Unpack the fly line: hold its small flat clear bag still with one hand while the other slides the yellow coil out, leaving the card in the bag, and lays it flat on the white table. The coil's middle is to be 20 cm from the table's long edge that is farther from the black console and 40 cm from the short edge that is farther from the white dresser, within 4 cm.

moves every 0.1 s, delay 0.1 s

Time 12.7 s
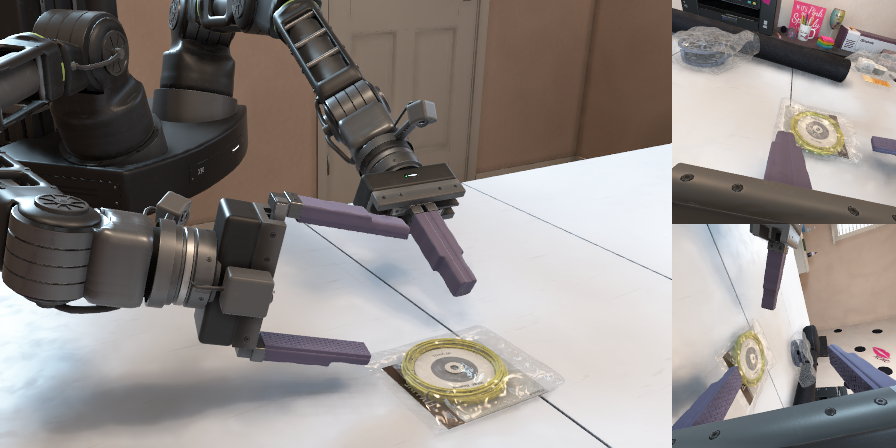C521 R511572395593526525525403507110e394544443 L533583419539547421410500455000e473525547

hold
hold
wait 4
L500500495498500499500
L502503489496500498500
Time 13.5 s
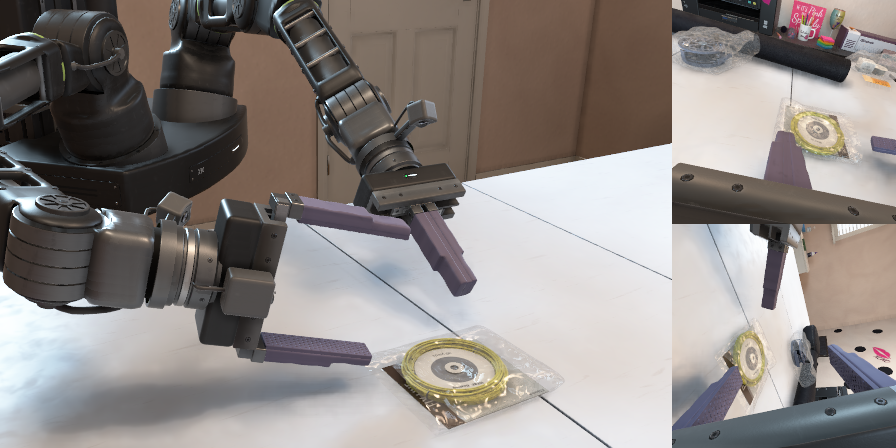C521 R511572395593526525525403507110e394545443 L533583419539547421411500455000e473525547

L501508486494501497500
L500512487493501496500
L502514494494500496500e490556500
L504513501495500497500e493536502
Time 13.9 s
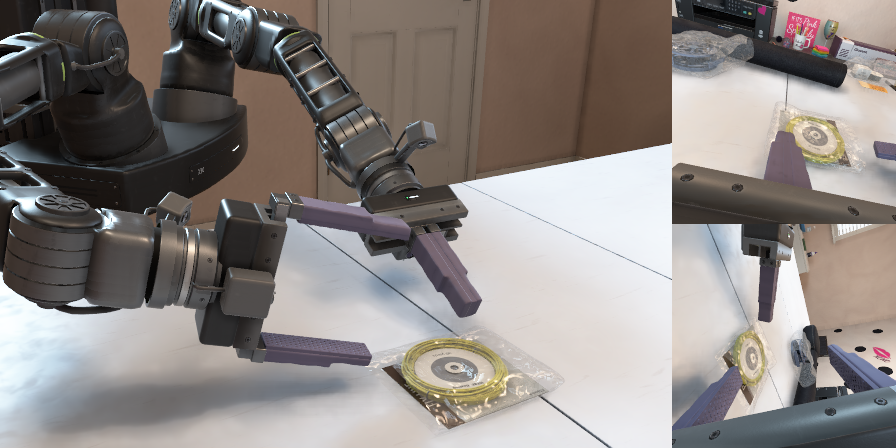C521 R511572395593526525525403507110e394544443 L534587413540540417410500456000e472542545

L502508504496500498500e499517501
L497504502497500499500e497508501
hold
hold
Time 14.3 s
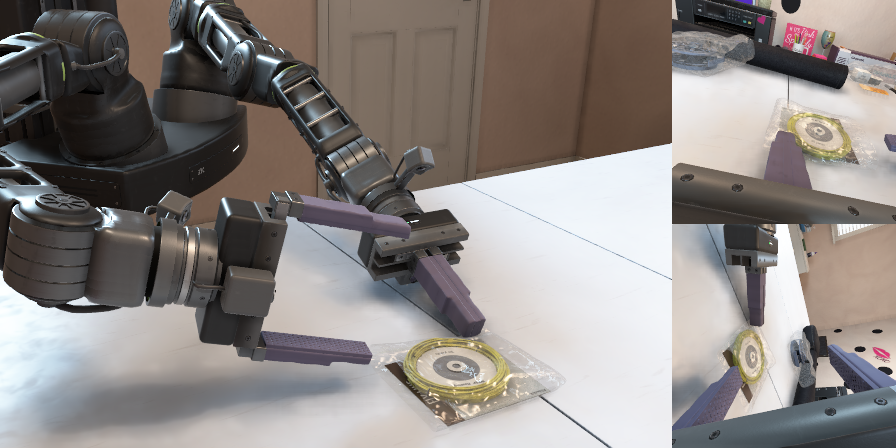C521 R511572395593526525525403507110e394544443 L535591413541534415410500456000e470552546

hold
hold
hold
L484506498501503500500e497489496
L484508500e494478494
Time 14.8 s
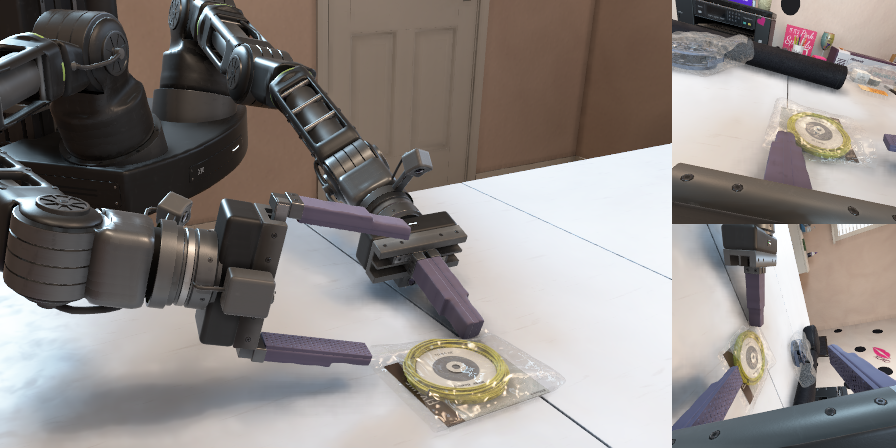C521 R511572395593526525525403507110e394545443 L534592412541533415410500457000e470553546

L504504512501499500500e490472492
L511502521501498501500e484465490
L510501525e481468490
R500498502 L504501520501498500500e484479494
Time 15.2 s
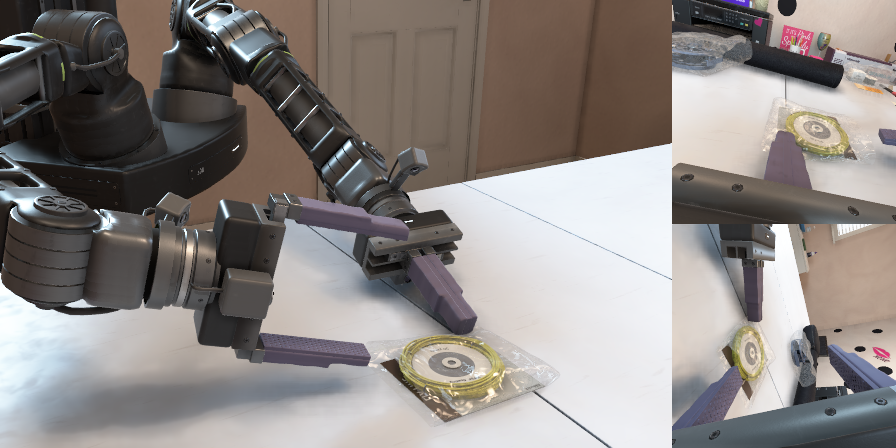C521 R511572395593526525525403507110e394545443 L534591416540532414409500458000e466541542

L502500514e491488497
Le498495499
L500500504
hold
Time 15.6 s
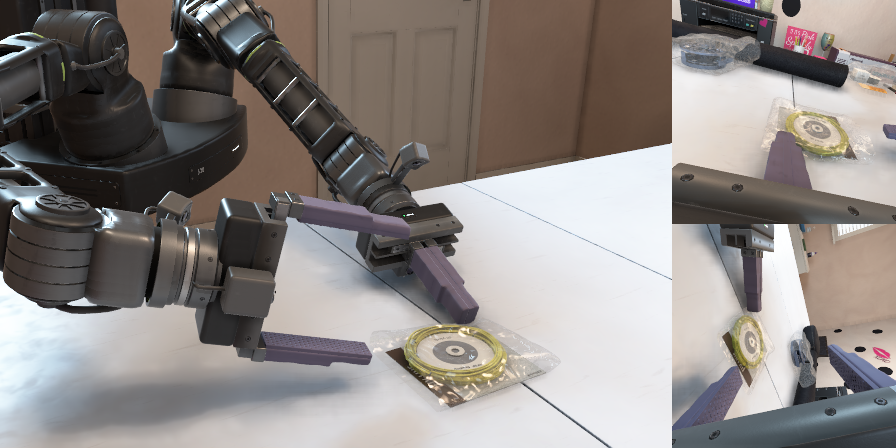C521 R511572395593526525525403507110e394544443 L535591420541533415410500456000e461535541

R500499502
hold
R499499502 L499499502
R498499504500501500500 L499495502501500501500
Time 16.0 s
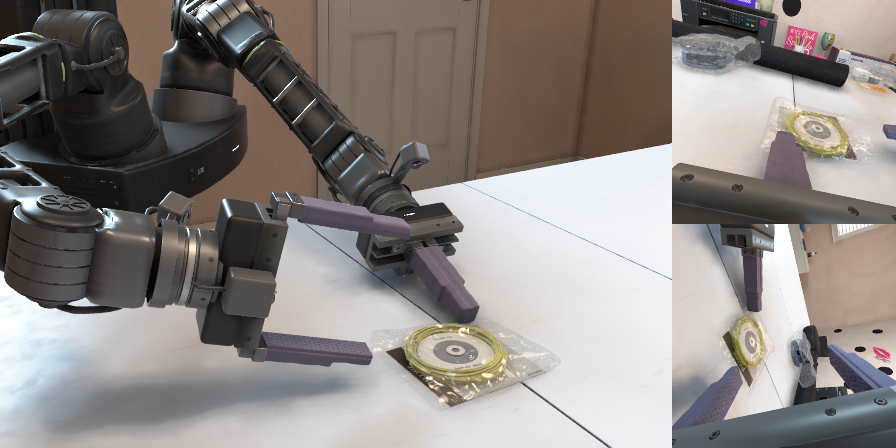C521 R511572395593526525525403507110e394545443 L535591420541533415410500456000e461534541

R498500506500503500500 L499490501502500501500
R497501509500504500500 L501483498502499501500
R496502511500505500500e483496503 L502484496503499502500
R496504511500505500500e482494505 L503498496503500502500
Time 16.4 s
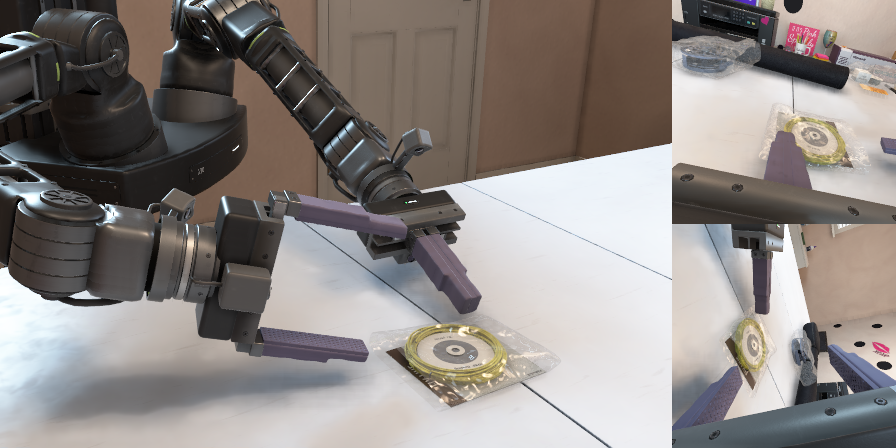C521 R510573398594526521525403506110e389544444 L535587419541536416410500456000e463531542

R497505510500504500500e487496504 L503510497502500501500
R499505508500504500500e489499504 L501515499502499501500
R499505505500503500500e494501502 L500513501
R500503503500502500500 L500509503501500501500
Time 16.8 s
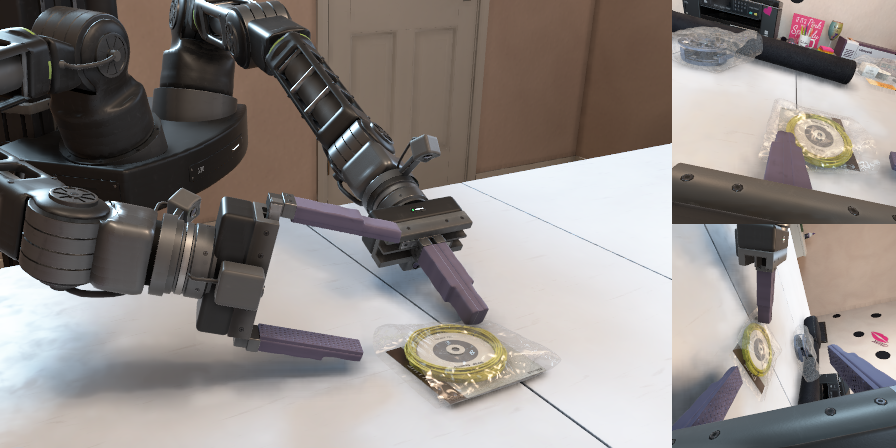C521 R510576401595526514526403504110e382542446 L537591417542540418411500455000e470536544

R500501501 L499507503
L499507503
R500500501
hold
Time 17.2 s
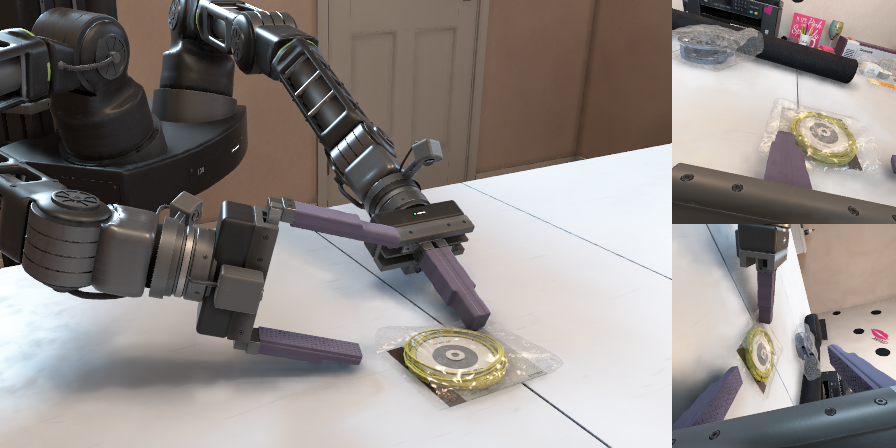C521 R510576401596526513526403503110e381542447 L537592417541540418411500455000e472540545

hold
R507499502500500499500
R514500504
R518498504
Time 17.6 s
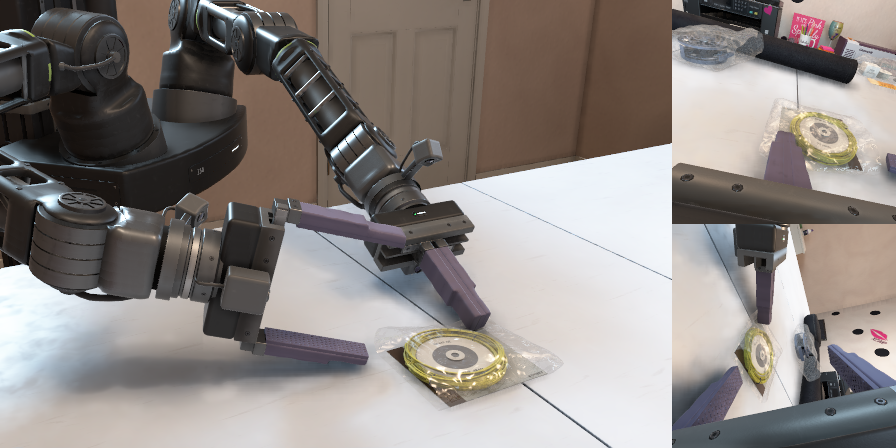C521 R512577402596525513525403503110e382543446 L537592417541540418411500455000e473540546

R518495503
R516493503
R513492503
R514494503
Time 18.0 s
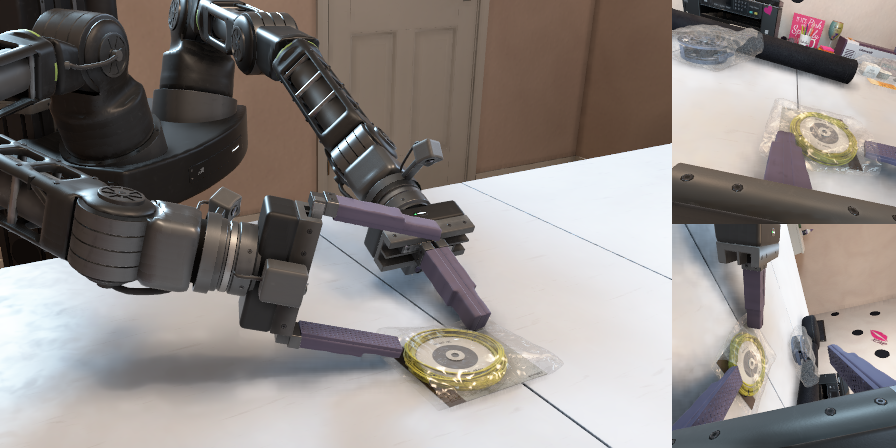C521 R519575403596525513525403503110e388543445 L537592417541540418411500455000e473540546

R518498504499501500500
R521501504499501503500
R520503504499500506500
R514506503499500508500
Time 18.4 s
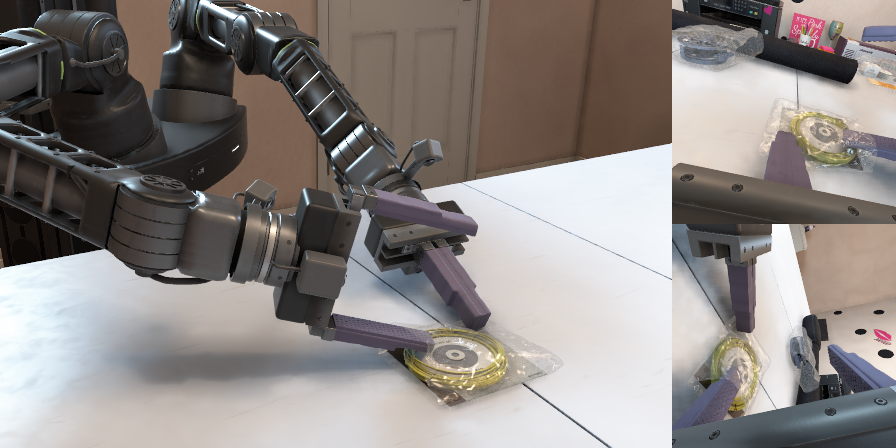C521 R528575404595528513528404504110e393541443 L537592417541540418411500455000e473540546

R508507502498500509500
R503504501499500507500
hold
hold
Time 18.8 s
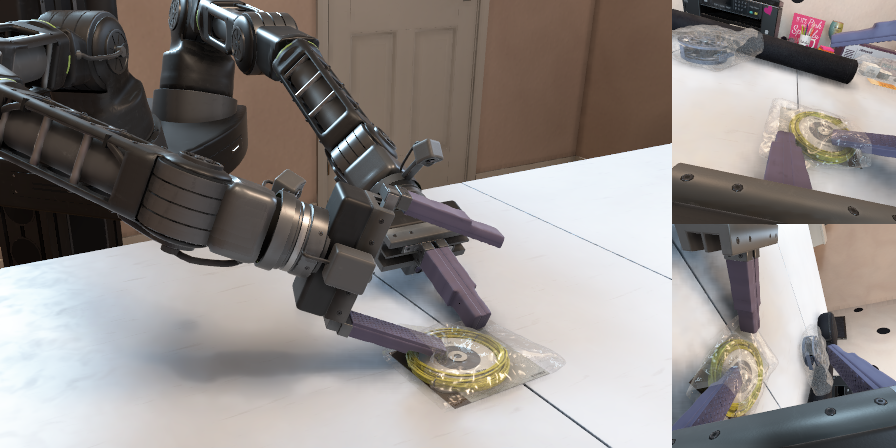C521 R531577404591539512538408505110e400534442 L537592417541540418411500455000e473540545

hold
hold
hold
R498500501
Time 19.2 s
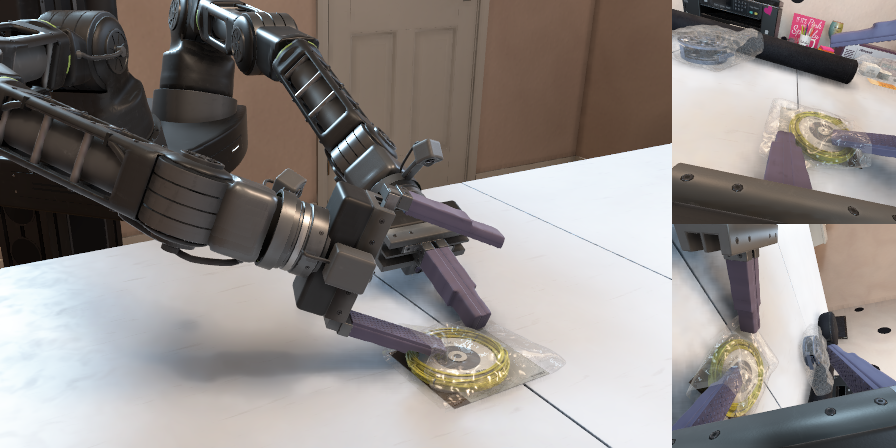C521 R531577404591539512538408505110e400533442 L537592417541539418411500455000e473540545

R494499499
R483499492
R471500485500501500500
R462500480
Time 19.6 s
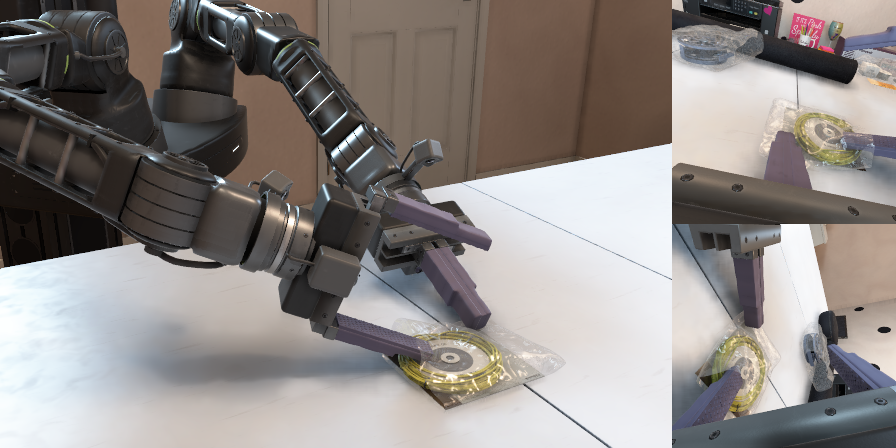C521 R526577402591539512538408505110e398534443 L537592417541539418411500455000e473540545

R459500479
R458500478500501500500
R461500480
R469500484
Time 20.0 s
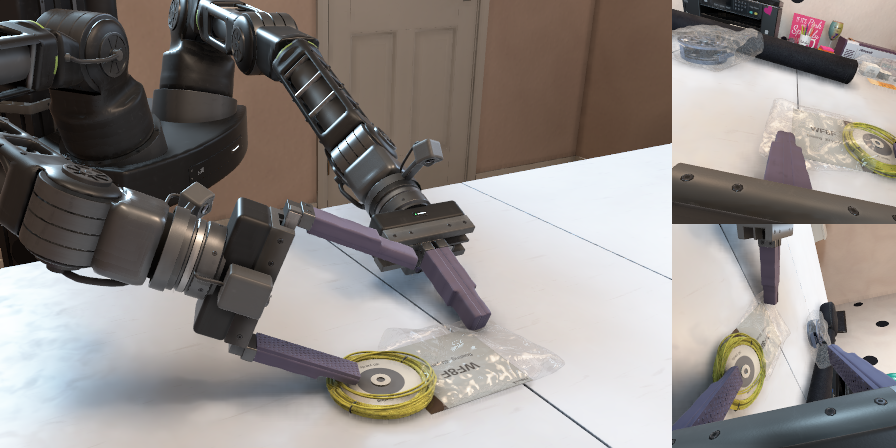C521 R508577392592539510538408504110e389534444 L537592417541539418411500455000e473540546

R479500490
R490500495
R497499499499501500500
hold
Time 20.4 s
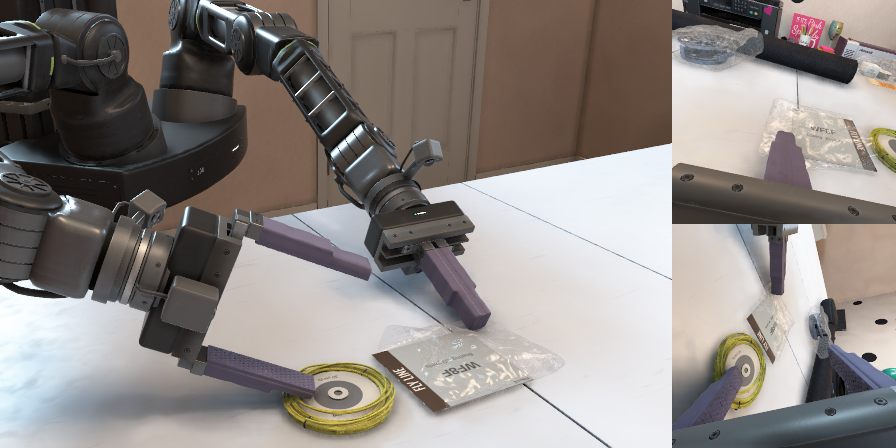C521 R501577388592539510538408504110e385535445 L537592417541539418411500455000e473540546

R500500501500500500500
hold
hold
hold
R501492503 L497501504
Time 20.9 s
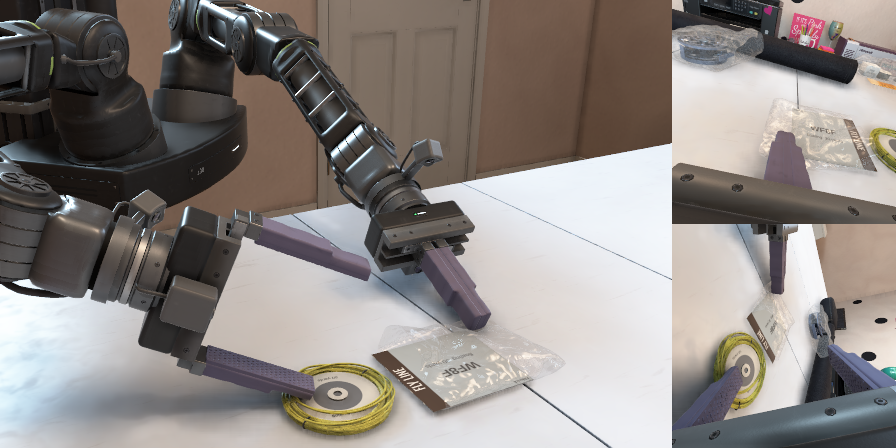C521 R501577388592539510538408504110e385535445 L537592417541539418411500455000e473540546

R503485507 L496494505502500501540
R510477518 L493481510503500501540
R516475529 L490468516504500501540
R521481538 L487468525505500503540
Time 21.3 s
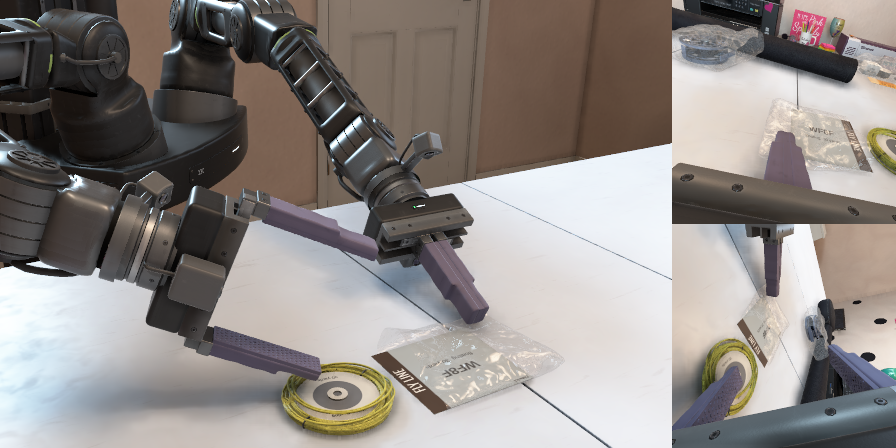C521 R503572391592539510538408504110e384531446 L536588418541542419411500455000e471532545

R524491542 L483475531506500504540
R525501543 L480482534507500503540
R524509542 L481488534507500503540
R519517534 L485493526506500503540
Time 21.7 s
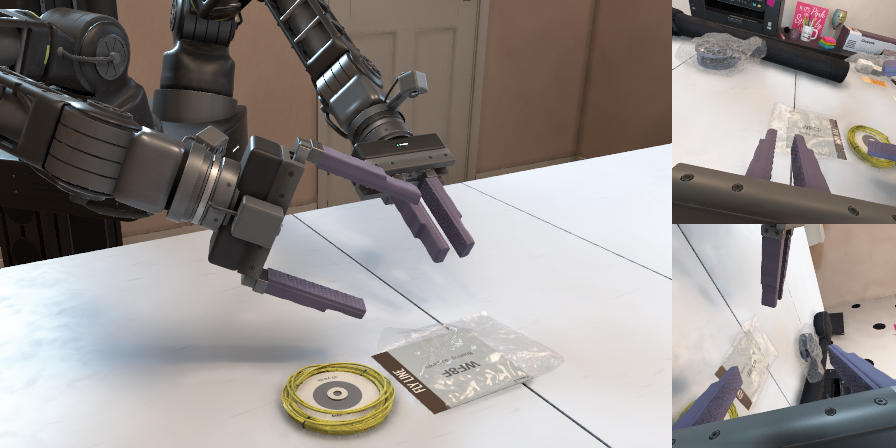C521 R514568409592539510538408504110e382524448 L530577430540550423411500455026e466506550

R514521524 L490496517504500502540
R507519513 L495499509502500501540
R503513506 L497500503501500501540
R503506499 L499499501500500500540
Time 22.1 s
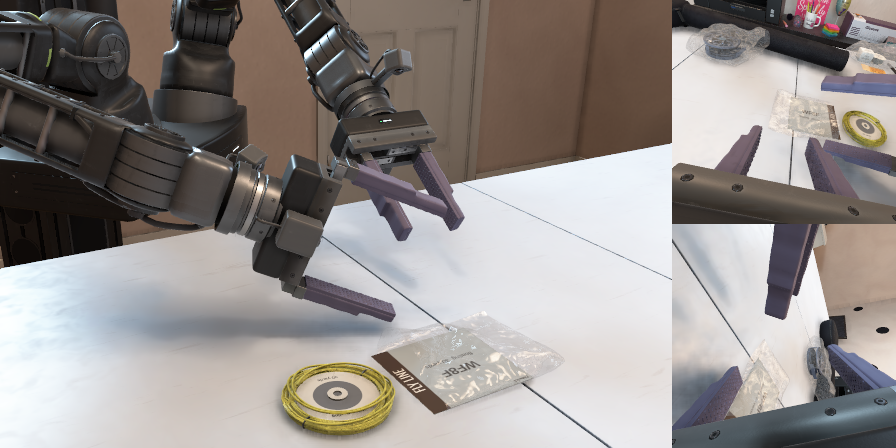C521 R521576419592538510538408504110e384527447 L526575438538555426411500454062e465497555

R506501494 L499499501500501500540
R511499487
R516498482
R517499480
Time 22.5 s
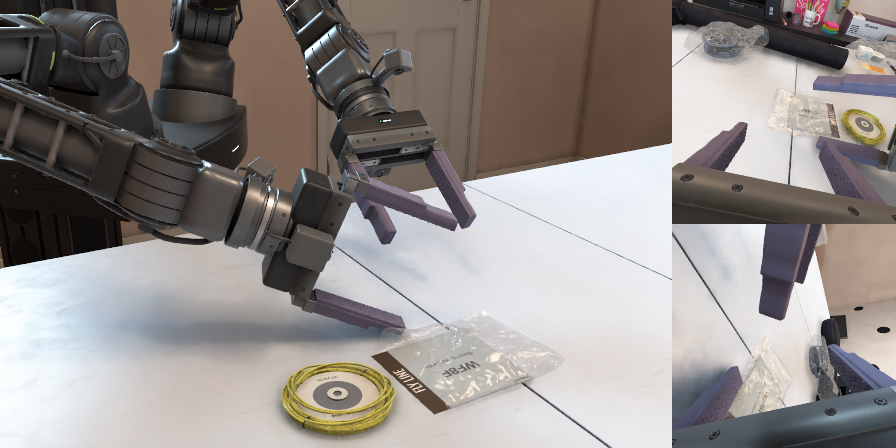C521 R524578416592538510538408504110e388530445 L526575438537556426411500455098e467497556

R517499480
R516498482
R513498485
R509498490
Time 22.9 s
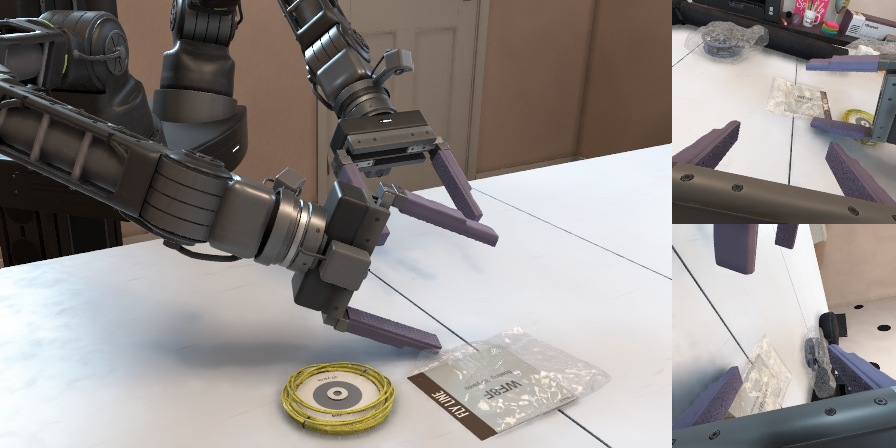C521 R531578407592539510538408504110e398533443 L526575438537556426411500455110e467497556

R505498495
R498493503
R493489508
R494491507
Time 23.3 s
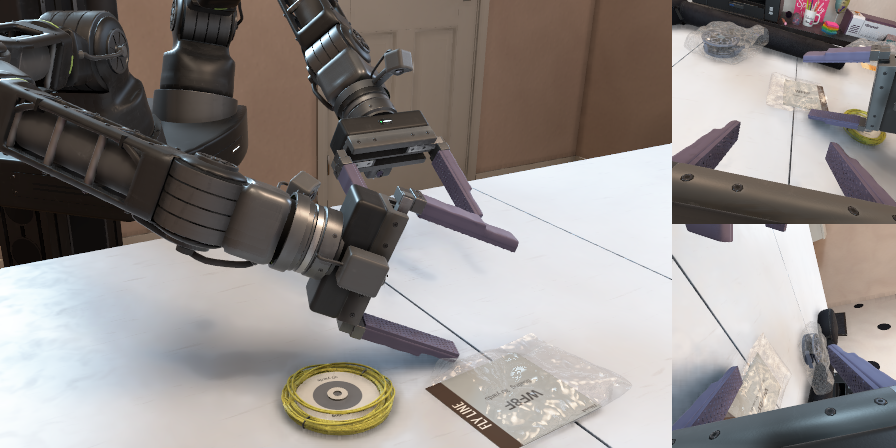C521 R534577404592539510538408504110e401533442 L526575438537556426411500455110e467497556

hold
hold
hold
R498495500501501500500
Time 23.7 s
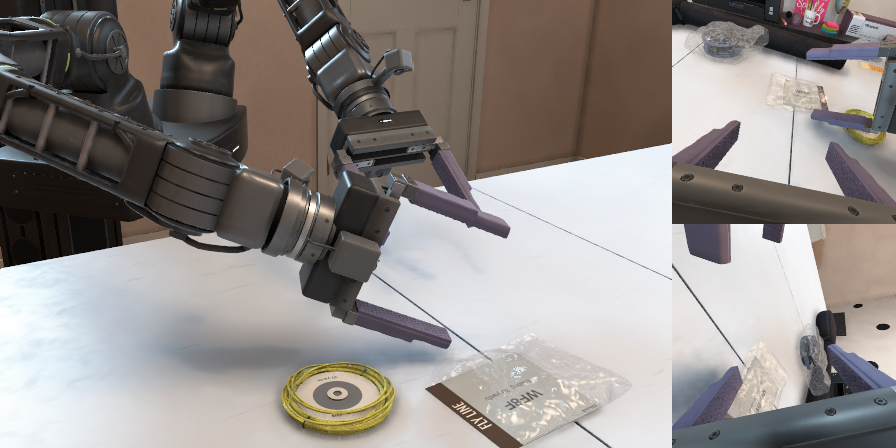C521 R533575406592539510538408504110e399531443 L526575438537556426411500455110e467497556

R495491499503503500500
R489490494509509500500
R482491489518516500500
R475493483528524500500
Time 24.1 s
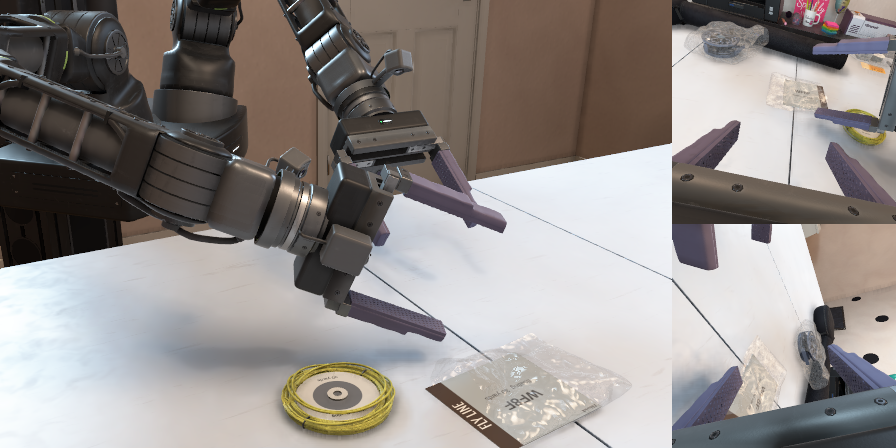C521 R530573404592538506538408495110e397528443 L526575438537556426411500455110e467497556

R471498480535531500500
R469503479539535500500
R468507479541537500500
R469511480541537501500
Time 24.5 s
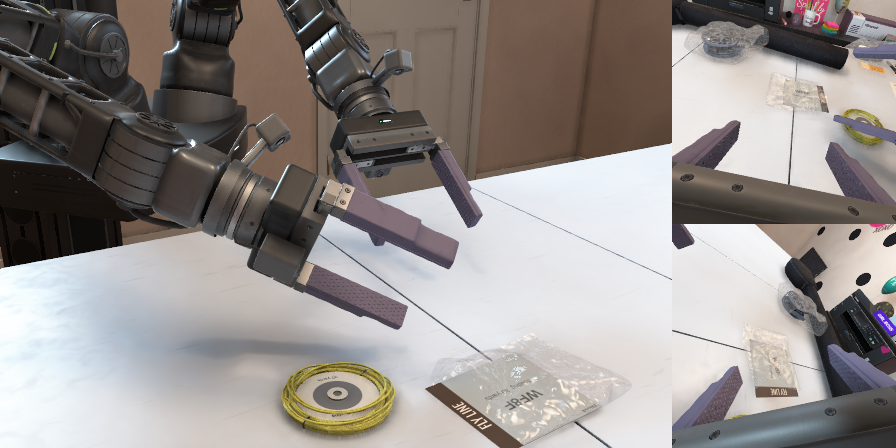C521 R518572396590540485522426437110e388517448 L526575438537556426411500455110e467497556

R470516482540536501500
R475518486537534501500
R481518490532529501500
R488512494523521500500
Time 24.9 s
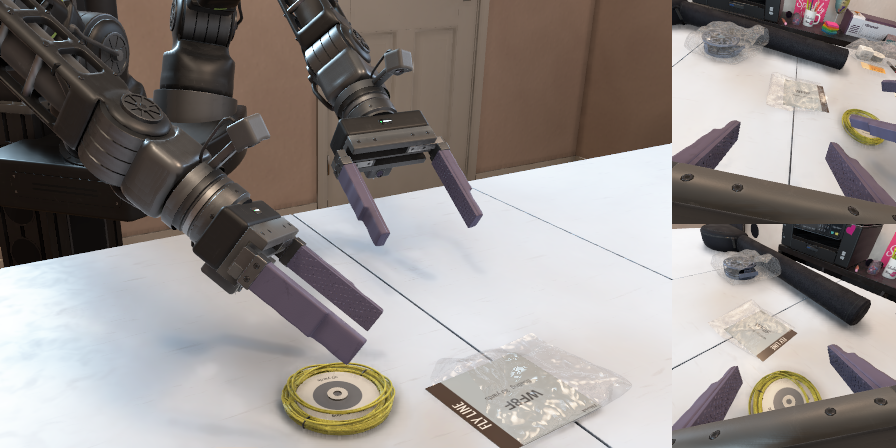C521 R506580388576556468477477405110e395499454 L526575438537556426411500455110e467498556

R494507498514513500500
R497504501506506501500
hold
hold
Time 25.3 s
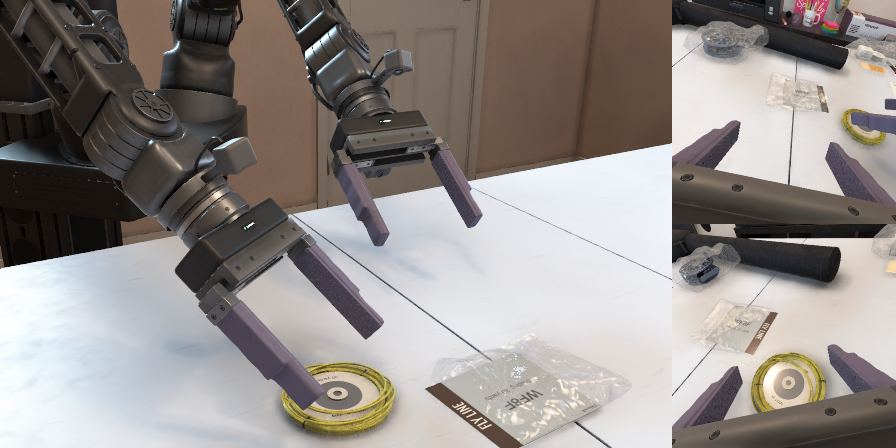C521 R502584385569564466456500410110e404493457 L526575438537556426411500455110e467497556

R499499501500500500500
hold
R499504503
R499510504
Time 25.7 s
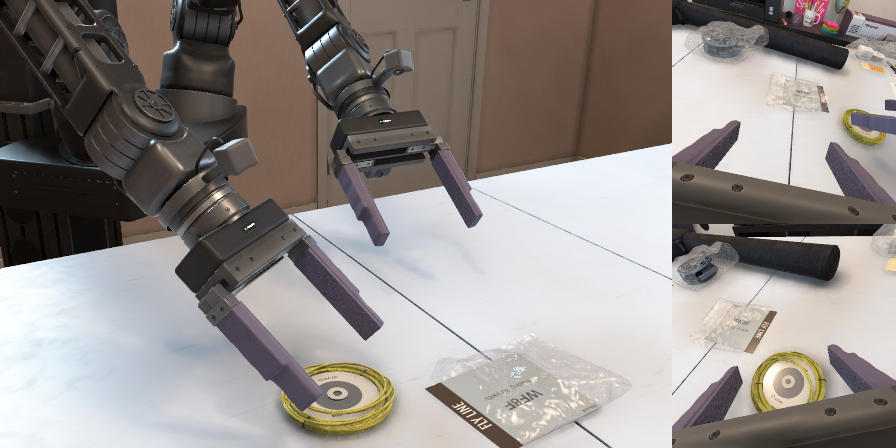C521 R502584386569564466456500410110e404493457 L526575438537556426411500455110e467497556

R499513503
R500513502
R500510502
R499505501
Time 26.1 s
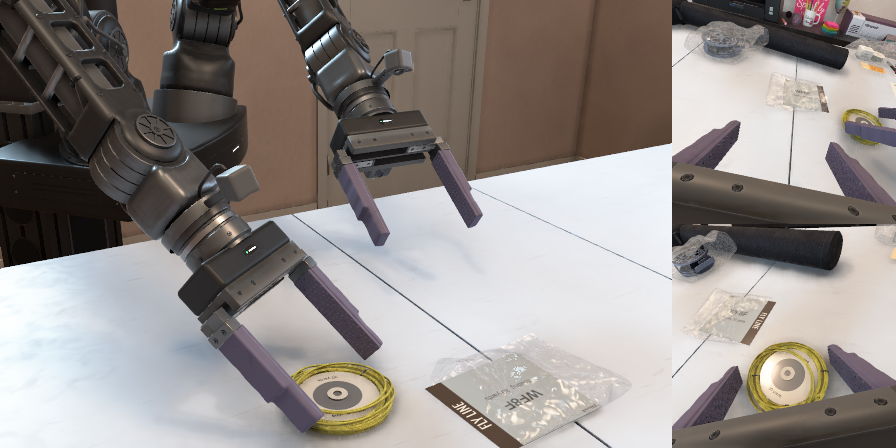C521 R502590386569564466456500410110e403497455 L526575438537556426411500455110e467497556

R499502501
hold
hold
R499499501500500500484
hold
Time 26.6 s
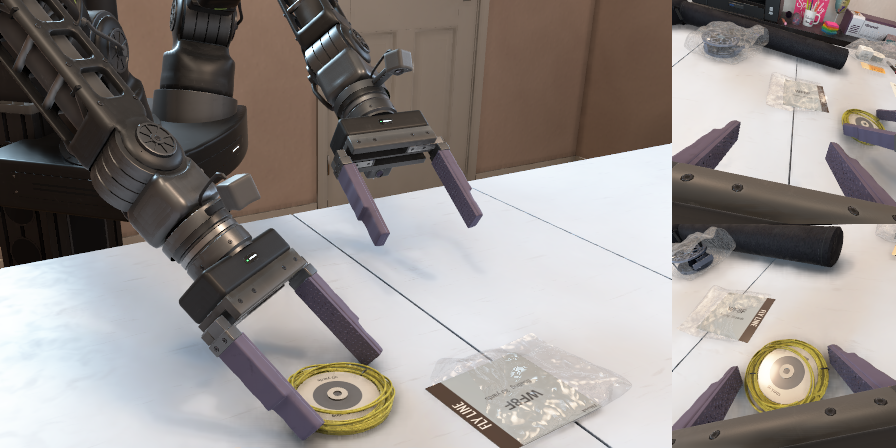C521 R502592386569564466456500410110e402498454 L526575438537556426411500455110e467497556

hold
hold
hold
R500498502499500500497
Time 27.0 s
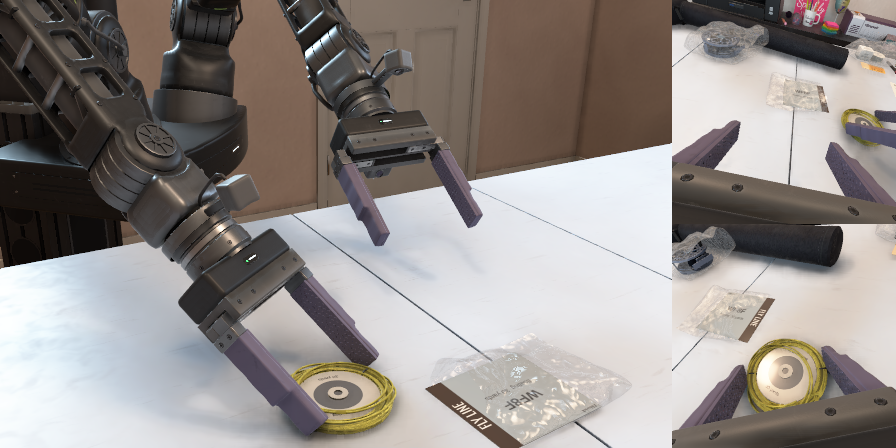C521 R502592386569564466456500410095e402498454 L526575438537556426411500455110e467497556

hold
R499499501
R499499501500500500496
R499499501500500500509
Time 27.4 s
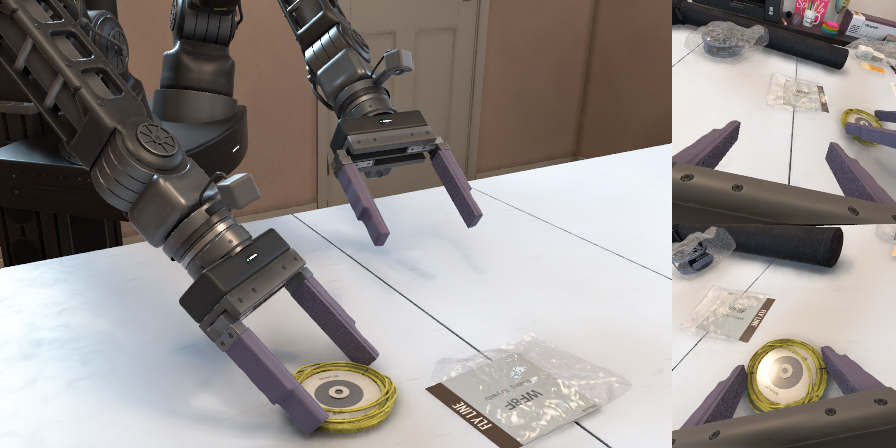C521 R502592386569564466456500410094e402498454 L526575438537556426411500455110e467497556

R499499501500500500490
hold
R500498501500500500509
R500493501
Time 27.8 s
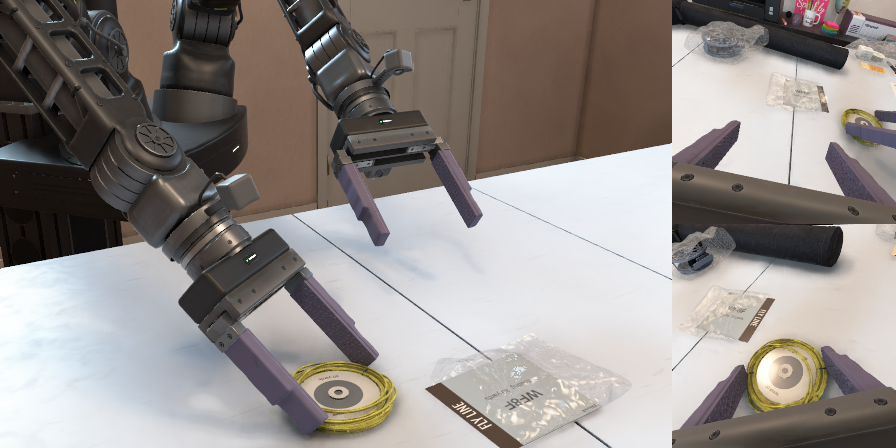C521 R502592386569564466456500410094e402498454 L526575438537556426411500455110e467497556

R499486502500500500490
R495481506
R492479509500500500509
R494486507
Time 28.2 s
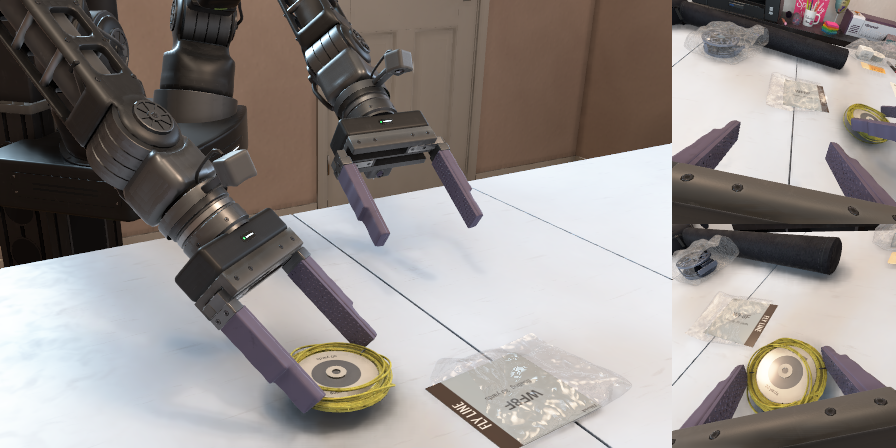C521 R501586388568564466456500410094e403494456 L526575438537556426411500455110e467497556

R498495503500500500490
R500499501500500500509
hold
hold
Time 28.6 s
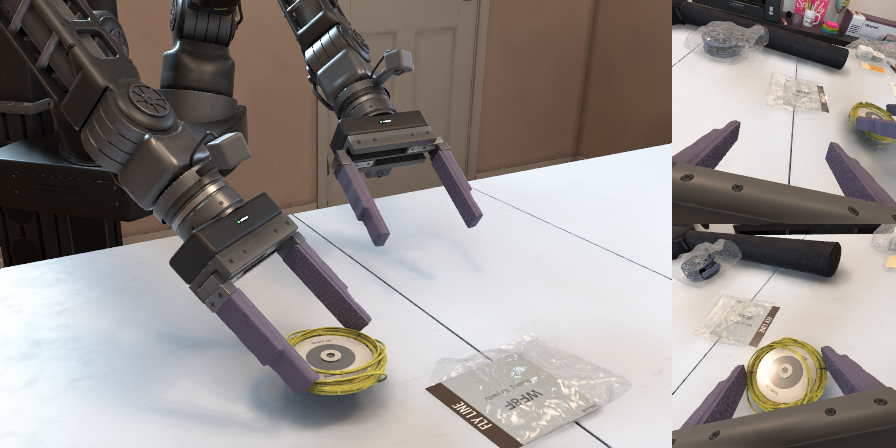C521 R500584388568565466455500410094e402491459 L526575438537556426411500455110e467498556

R499498502499500500490
hold
hold
R499499501500500499509
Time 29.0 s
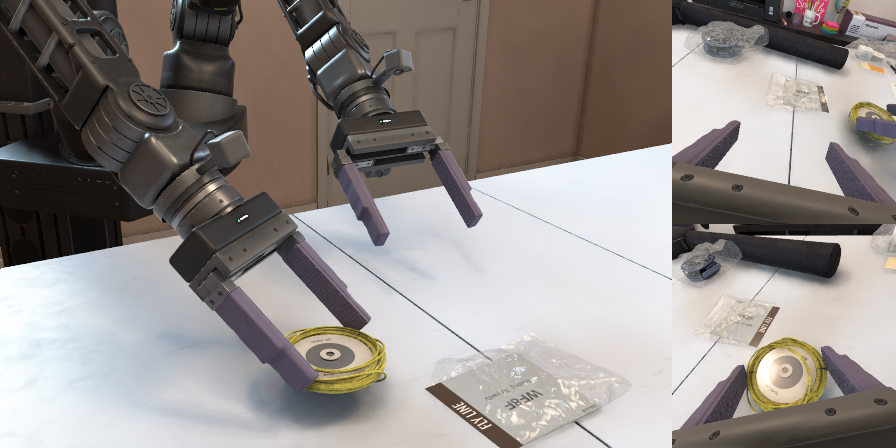C521 R500583389568564466455499410094e402491459 L526575438537556426411500455110e467497556

R499499501500500499490
hold
hold
R500498501500500500509
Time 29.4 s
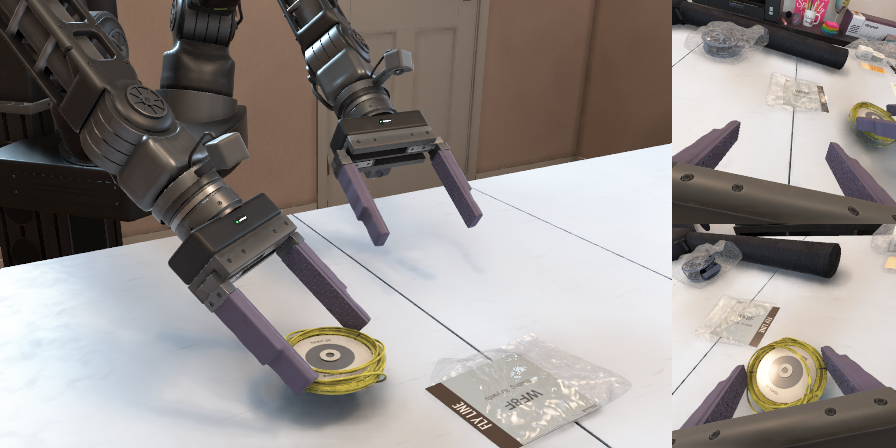C521 R500584389569564466455500410094e401492458 L526575438537556426411500455110e467497556

R500498501500500500490
R499499501
hold
R499498501500500500509
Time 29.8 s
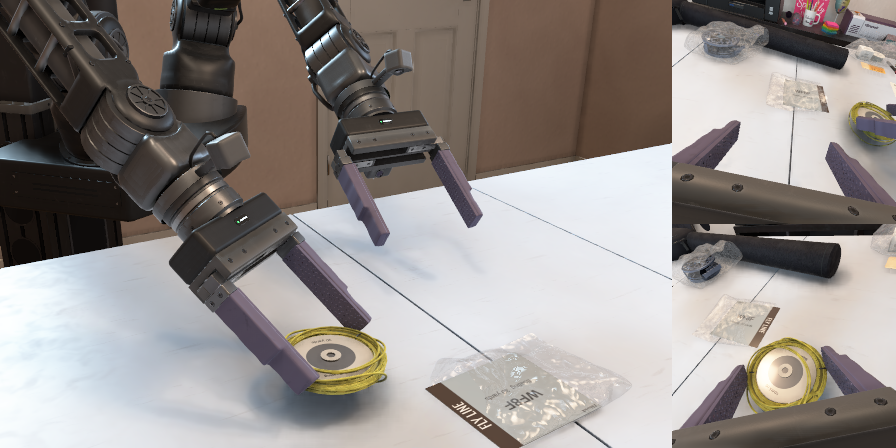C521 R500584389569564466455500410094e401492458 L526575438537556426411500455110e467497556

R500498501500500500490
hold
hold
R499499502500500500509
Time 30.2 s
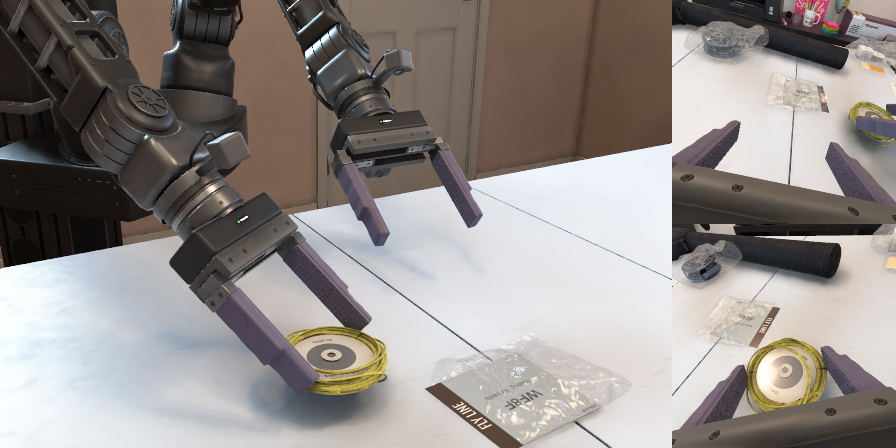C521 R501584388569564466455500410094e401491458 L526575438537556426411500455110e467497556

R497498504
R493497508
R490497511
R494497508
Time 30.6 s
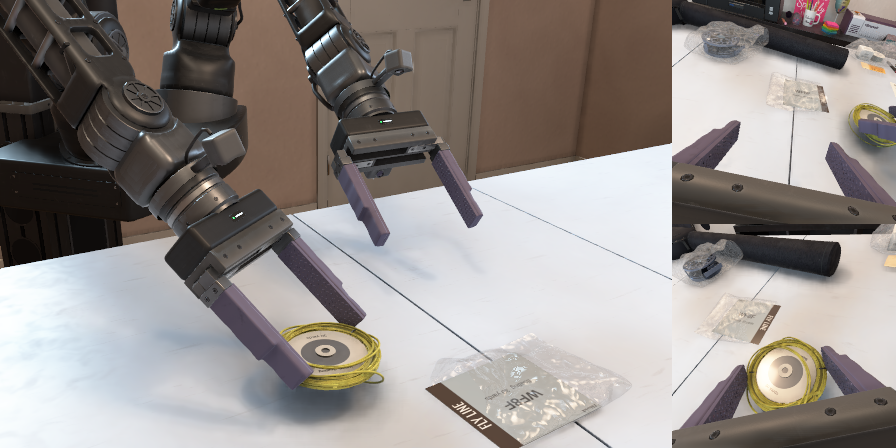C521 R499583391569564466455500411094e400491459 L526575438537556426411500455110e467497556

R498498503
hold
hold
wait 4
R496498506
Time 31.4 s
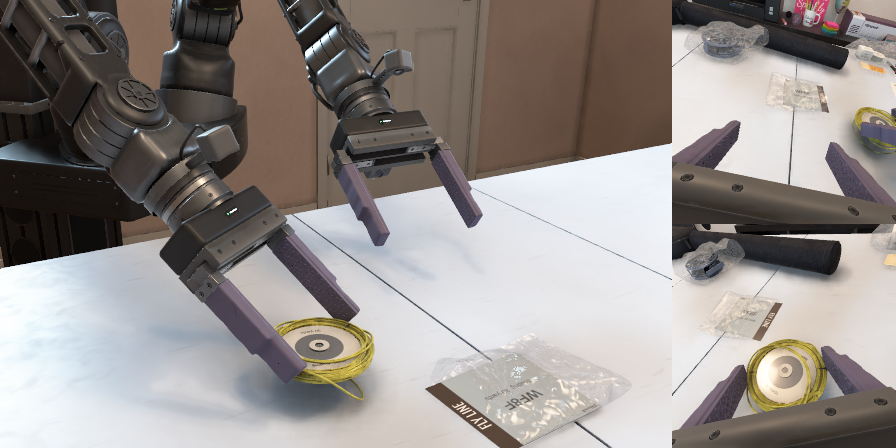C521 R498583392569564466455500410094e398490460 L526575438537556426411500455110e467497556

R491498511
R484499519
R477499526
R472500533
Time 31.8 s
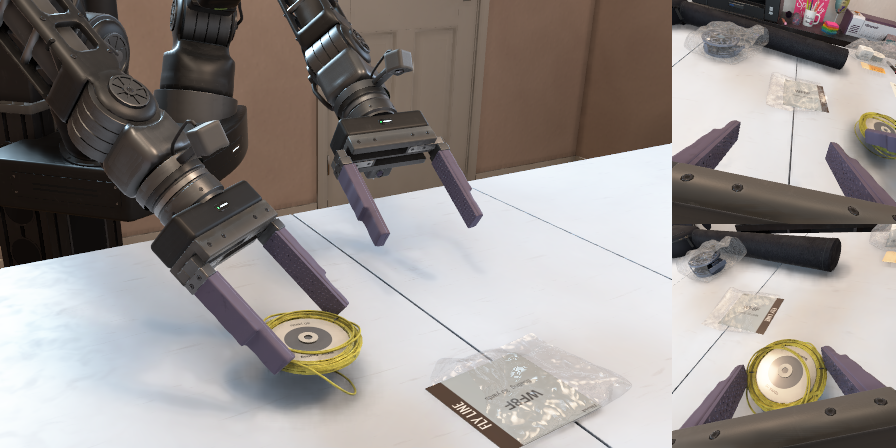C521 R494583396569564466455500411094e393489462 L526575438537556426411500455110e467497556

R469500537
R468499538
R468500538
R468502538
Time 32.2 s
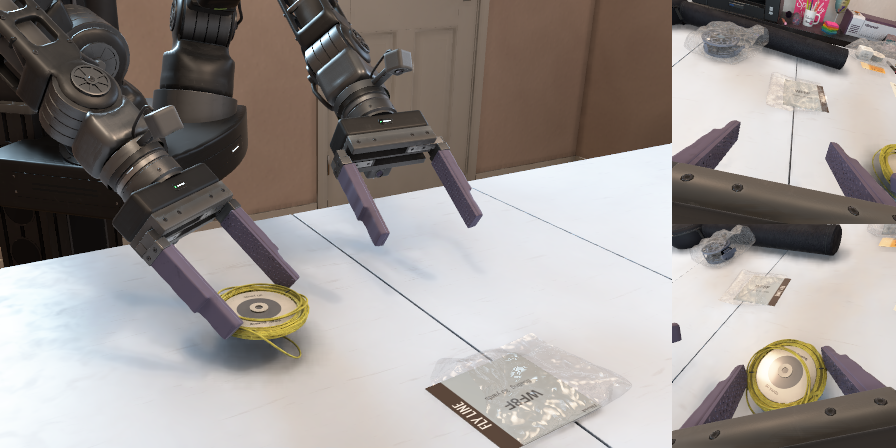C521 R481583411568564465455500411094e376489470 L526575438537556426411500455110e467498556

R469503536
R473505532
R478508527
R485512518
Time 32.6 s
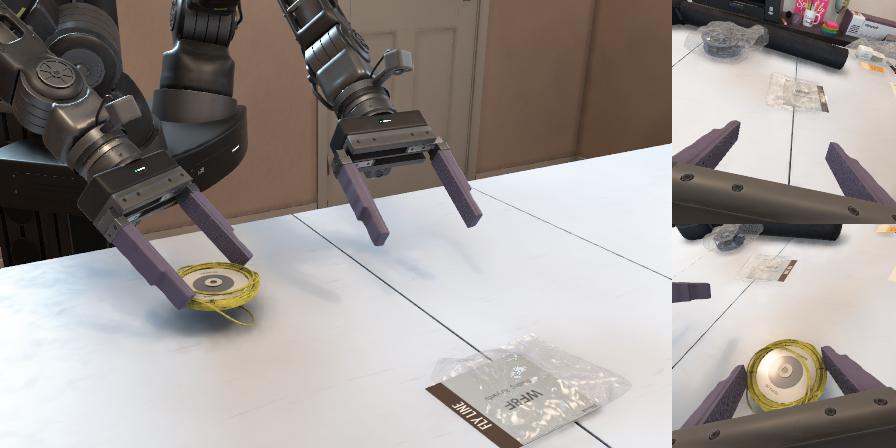C521 R468585427568564465455500411094e361491482 L526575438537556426411500455110e467498556

R492515511
R496513505
R499508503
R500503501
